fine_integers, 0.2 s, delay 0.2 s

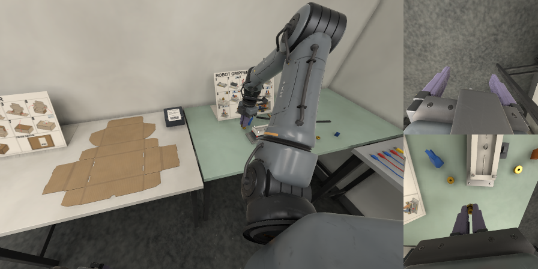R 6 -751 908, 0 0 -100, -54 84 0, 13. L 488 -49 775, 0 0 -100, 0 -100 0, 94. Base. Head -84 44. Camera 169 -82 1447, 8 -72 -69, -99 -10 0
564,-75085,90817,-8903,30096,-65,1260,48761,-4900,77474,31407,4,0,9400,0,0,0,-14663,7664

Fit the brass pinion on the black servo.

-9025,-76542,92302,-8634,30260,-28,0,48750,-4908,77465,31416,3,5,9400,-1,-1,1,-14659,7665
